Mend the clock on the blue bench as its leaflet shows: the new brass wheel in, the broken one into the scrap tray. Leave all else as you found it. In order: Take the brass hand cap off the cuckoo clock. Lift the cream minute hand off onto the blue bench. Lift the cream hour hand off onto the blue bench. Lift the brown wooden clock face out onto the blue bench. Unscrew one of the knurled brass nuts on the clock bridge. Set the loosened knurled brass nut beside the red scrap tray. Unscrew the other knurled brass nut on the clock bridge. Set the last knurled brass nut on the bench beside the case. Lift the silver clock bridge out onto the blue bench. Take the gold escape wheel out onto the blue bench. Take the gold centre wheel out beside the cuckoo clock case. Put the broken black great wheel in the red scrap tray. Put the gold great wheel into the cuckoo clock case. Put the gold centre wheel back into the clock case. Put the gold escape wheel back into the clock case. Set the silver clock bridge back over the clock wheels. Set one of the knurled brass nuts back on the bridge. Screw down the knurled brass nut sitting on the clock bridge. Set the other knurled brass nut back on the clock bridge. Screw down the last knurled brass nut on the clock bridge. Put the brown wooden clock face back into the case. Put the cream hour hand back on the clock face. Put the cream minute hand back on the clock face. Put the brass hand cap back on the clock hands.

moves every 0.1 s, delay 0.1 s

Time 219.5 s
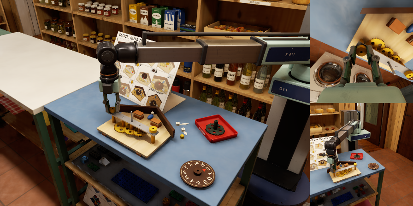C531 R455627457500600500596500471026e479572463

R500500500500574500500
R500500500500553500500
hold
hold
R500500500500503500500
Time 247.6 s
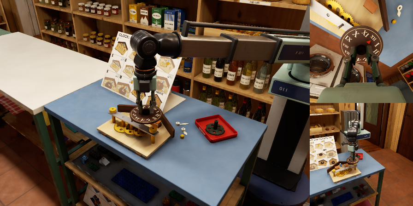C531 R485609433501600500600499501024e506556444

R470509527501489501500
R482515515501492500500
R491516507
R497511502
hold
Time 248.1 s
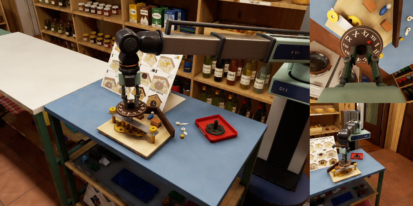C531 R475613442500600500599500513024e498560450

hold
hold
hold
R500502500
R500504500
R500506500
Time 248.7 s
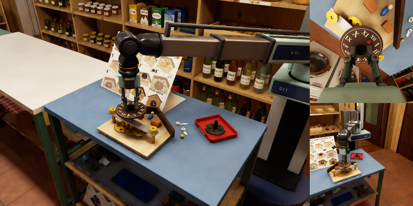C531 R475614442500600500599500513024e498560450

R500507500
R500507500
R500507500
R500507500
R500507500
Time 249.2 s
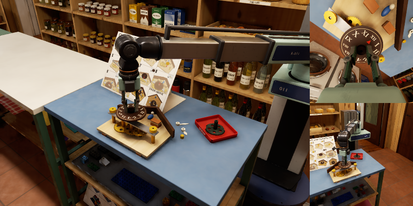C531 R475617442500600500599500513024e498562450

R500507500
R500507500
R500507500
R500507500
R500506500
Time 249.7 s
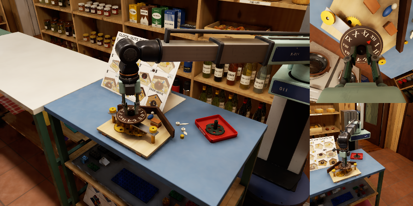C531 R475620442500600500599500513024e498565450

R501506500
R500506500
R500507500
R500507500
R500507500
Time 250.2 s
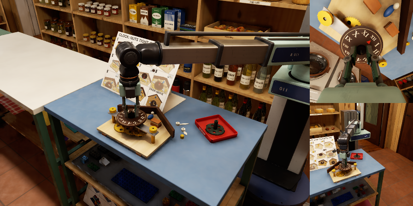C531 R475623442500600500599500513024e498568450

R500507500
R500507500
R500507500
R500506500
R500504500
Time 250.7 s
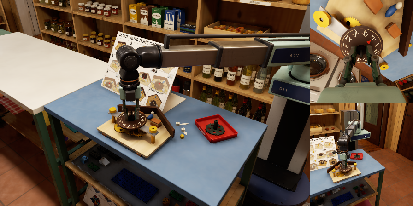C531 R475626442500600500599500513024e498571450

hold
hold
R500501500500500500514
hold
hold
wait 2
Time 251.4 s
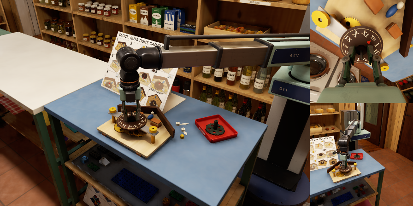C531 R475626442500600500599500513038e498571450

hold
R500498500
R500492500
R501484500500499500490
R504473501500497500500
R508465501500493500500
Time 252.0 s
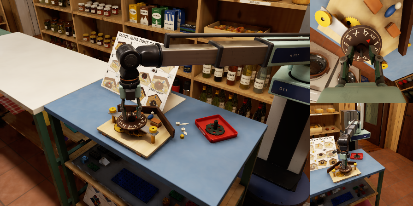C531 R475622442500600500599500514037e499567450

R518468503500490500500
R530478505500488500500
R543495507500487500500
R552508509500487500500
R557516510500488500500
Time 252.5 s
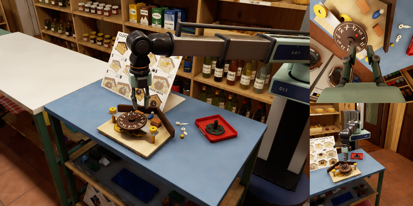C531 R488615444500600500595500530028e512561452

R559520510500488500500
R559522510500488500500
R558523510500488500500
R556527510500488499500
R553531509500488499500
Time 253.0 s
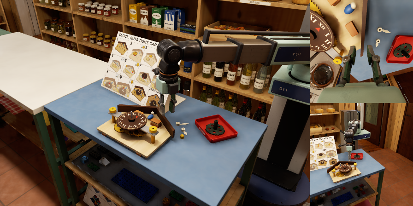C531 R513624448500600500588500547028e536570457

R542537507500488500500
R531541505500488500500
R518537503500490500500
R509529502500493499500
R503516501
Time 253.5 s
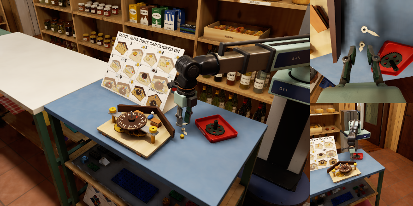C531 R526639450500600500580500560028e549583460

hold
R500502500
hold
hold
R499505500
R499510500
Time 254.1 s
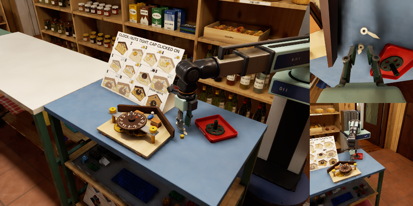C531 R526641450500600500579500561028e549584460

R499512499
R500510499
R500506500
hold
hold
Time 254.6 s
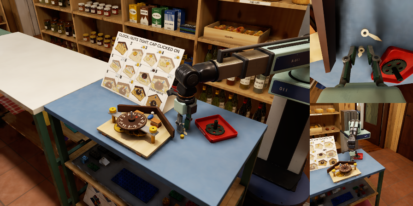C531 R526645450500600500579500561028e548588460

R500500500500499500481
hold
hold
hold
hold
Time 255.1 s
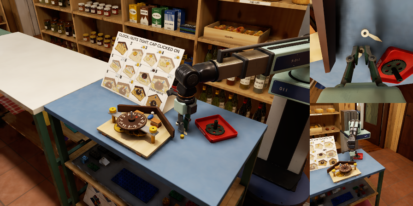C531 R525645450500600500579500561015e548588460

hold
R500492500
R499483500
R491469498500494500500
R480459497500489500500
R466454494500486500500
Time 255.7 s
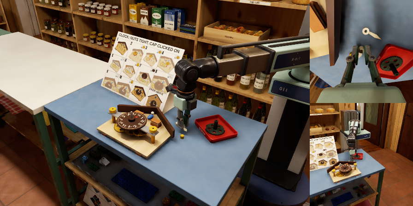C531 R524638450500600500577500564015e548584460

R456456493500486500500
R448461491500487500500
R444464490500488500500
R442467490500488500500
R441469490500488500500
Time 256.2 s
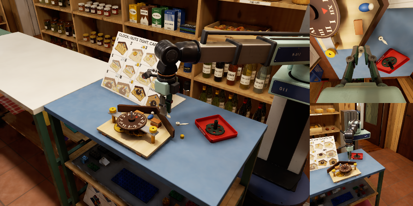C531 R502619446500600500562500579015e525566455

R440472490500488501500
R440476490500487501500
R447486491500486500500
R457497493500485500500
R472507495500488500500
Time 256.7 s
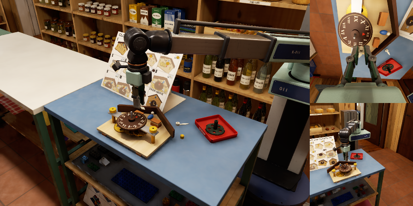C531 R479611442501600500545500589015e502558451

R485512498500491501500
R495510499
hold
hold
hold
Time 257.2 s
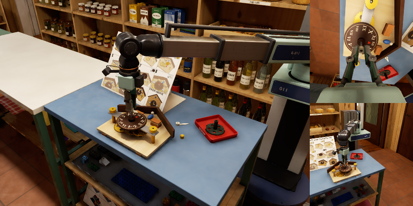C531 R475614442500600500538500592015e499561450

hold
R500502500
R500504500500501500500
R500506500
R500506500
R500507500
R500507500
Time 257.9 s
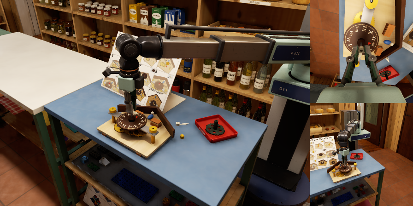C531 R475616442500600500539500592015e499562450

R500507500
R500506500
R500506500
R500506500
R500507500
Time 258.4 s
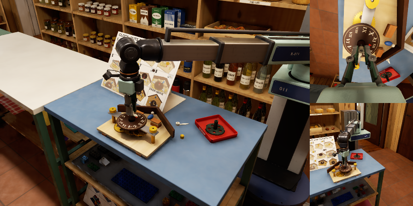C531 R475619442500600500539500592015e499565450

R500507500
R500506500
R500506500
R500506500
R500506500
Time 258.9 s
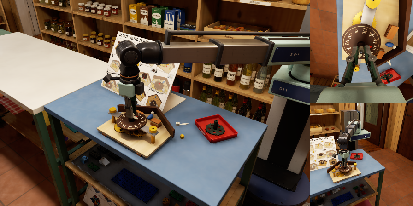C531 R475622442500600500539500592015e499568450

R500505500
hold
hold
hold
R500500500500500500513
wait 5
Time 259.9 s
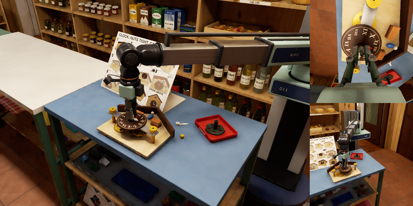C531 R475623442500600500539500592015e499569450

hold
hold
hold
hold
R500496500
R500488500
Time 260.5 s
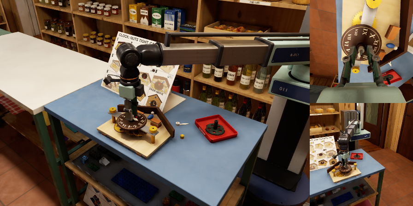C531 R475623442500600500539500592028e499568450

R502477501500496500500
R507466503500490500500
R517467507500484500500
R530479512500480500500
R542498517500479500500
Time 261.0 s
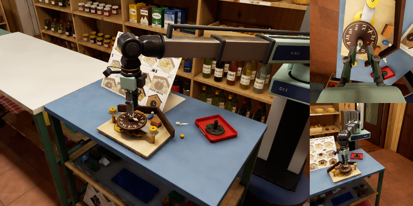C531 R478613443500600500528500596028e503559452

R551514521500479499500
R555525523500480499500
R556531523500481500500
R556534523500481500500
R555537522500481500500
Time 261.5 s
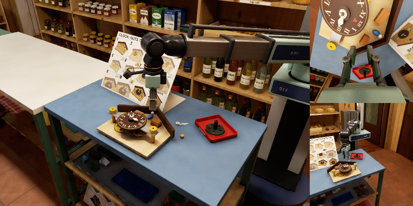C531 R500620452500600500498500600028e526567461

R551540521500481500500
R545542519500479500500
R535539515500480500500
R522533509500483500500
R511523504500488500500
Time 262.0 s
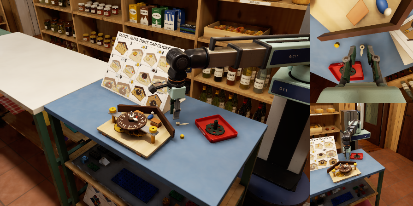C531 R519637460500600500470500595028e544582468

R504513502501493499500
hold
hold
R500500500500500500500
hold
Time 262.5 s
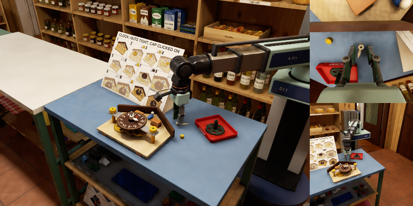C531 R521641460500600500462500592028e544584468

hold
R500505499
R500509499
R500511499
R500510500
hold
R500503500
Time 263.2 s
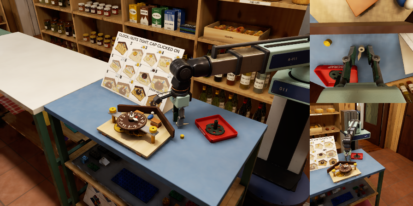C531 R521644460500600500462500592028e544587468

hold
R500500500500500500481
hold
hold
hold
hold
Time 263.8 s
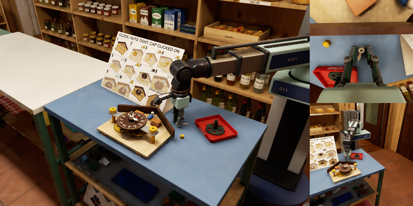C531 R521645460500600500462500592015e544588468

hold
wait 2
R500493500
R498483499500498500500
R492470497500491500500
R483461493500483500500
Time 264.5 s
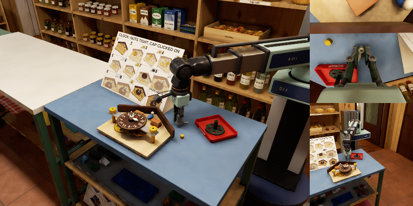C531 R520640460500600500459500591015e544584468

R470458488500479500500
R459460483500478500500
R451464480500480500500
R447466479500481500500
R446468478500482500500
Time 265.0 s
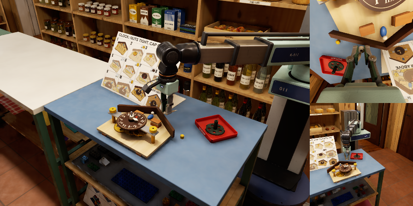C531 R504624453500600500434500575015e527569461

R446468478500482500500
R446470478500481500500
R447473478500480500500
R453483481500479500500
R463494485500479500500
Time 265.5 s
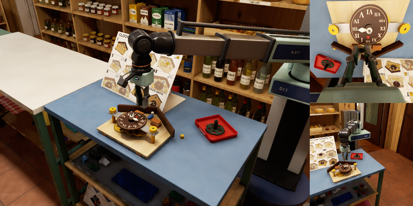C531 R481612444501600500416500554015e504559452

R477505491500482501500
R488510495499487501500
R496509498
hold
hold
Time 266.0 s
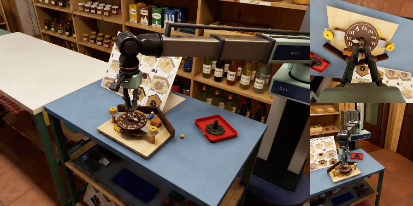C531 R475614442500600500408500538015e499561450

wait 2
R500501500
R500503500500502500500
R500505500
R500506500
R500506500
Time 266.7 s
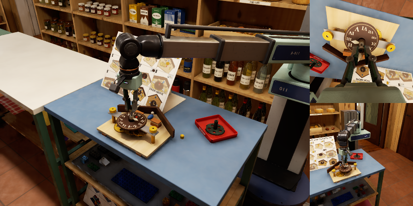C531 R475616442500600500408500540015e499562450

R500506500
R500506500
R500507500
R500506500
R500506500
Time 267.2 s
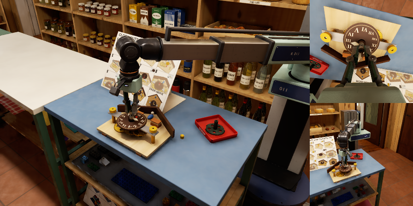C531 R475618442500600500408500540015e499564450

R500506500
R500506500
R500505500
hold
hold
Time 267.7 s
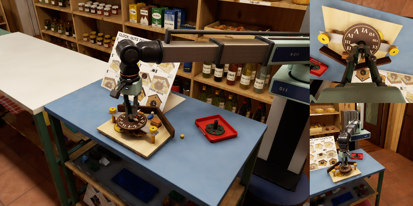C531 R475621442500600500408500540015e499566450

hold
R500500500500500500513
hold
hold
hold
R500499500
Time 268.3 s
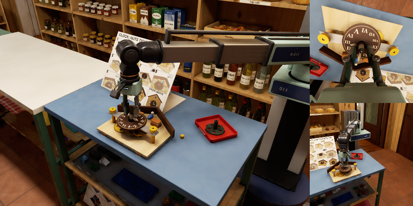C531 R475621442500600500408500540028e499566450

R500492500
R501484500500501500500
R508478500500504500500
R517478499500508500500
R535487498500510500500
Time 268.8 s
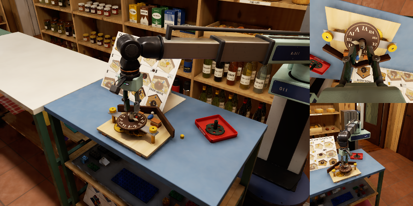C531 R477615442500600500410500543028e501561450

R550497497500511500500
R561507497500511500500
R565512497500511500500
R566516497500511499500
R566518496500510499500
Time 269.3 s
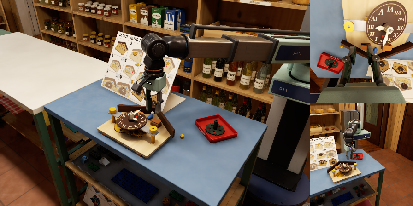C531 R501617440499600500418500557028e524563450

R561524497500510499500
R554533497500510500500
R540543498500510500500
R527549499500509500500
R514543499500506499500
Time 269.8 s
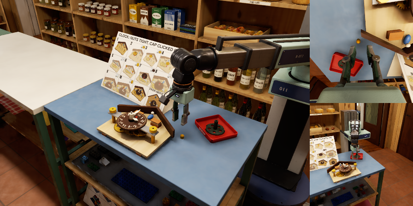C531 R522631439500600500427500569028e545576450

R506533500500504499500
R502519500
hold
hold
hold
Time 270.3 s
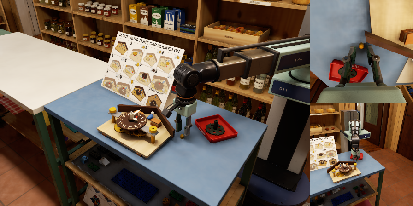C531 R524640439500600500430500571028e546583450

hold
R500502500500505500500
R499505500500510500500
R499509499500510500500
R499511500
R500512500
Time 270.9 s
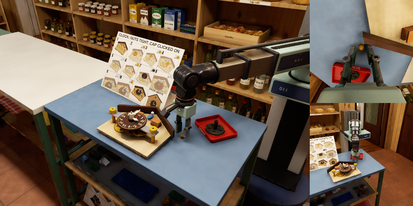C531 R523642439500600500437500577028e546585450

R500511500
R500508500
hold
hold
R500500500500500500472
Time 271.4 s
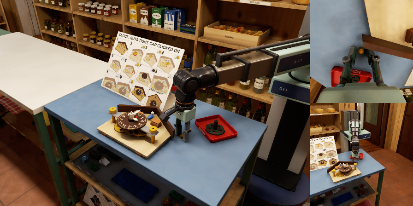C531 R523645439500600500437500578028e546588450

hold
hold
hold
hold
hold
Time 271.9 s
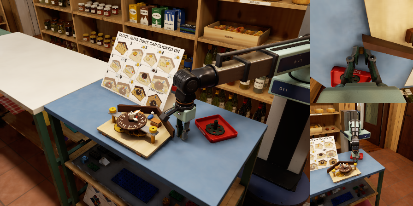C531 R523645439500600500437500578014e546588450

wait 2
R500492500
R500482500
R496466500
R491453500
R479447501
R467448502
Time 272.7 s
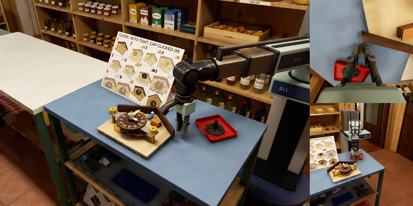C531 R522636439500600500437500578014e545580450

R454457502
R444466503
R438472503
R436475503
R436477503
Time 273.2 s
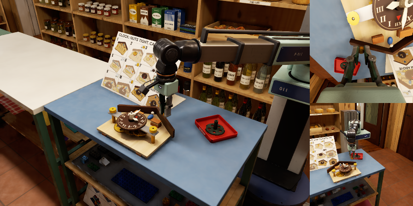C531 R501617440501600500437501578014e521562450

R437480504
R444489503
R455499503
R471508502500500501500
R485512501
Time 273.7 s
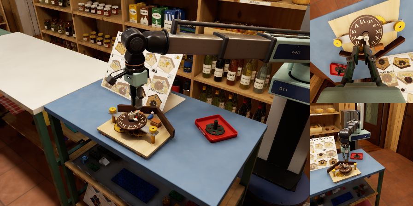C531 R477612442501600500437501578014e499559450

R495510500
hold
hold
hold
hold
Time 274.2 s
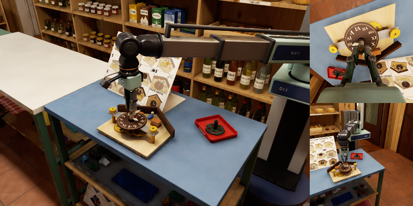C531 R475615442500600500437500578014e499561450

R500501500
R500503500
R500505500
R500506500
R500506500
R500506500
R500506500
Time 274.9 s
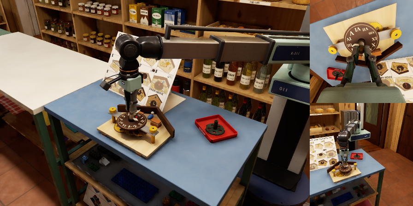C531 R475616442500600500437500578014e499563450

R500506500
R500506500
R500506500
R500506500
hold
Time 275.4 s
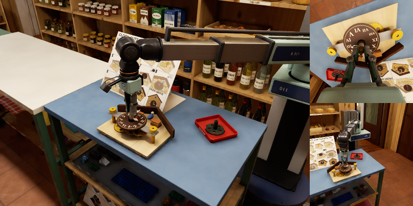C531 R475618442500600500437500578014e498564450

hold
R500501500
R500498500
R500497500
hold
hold
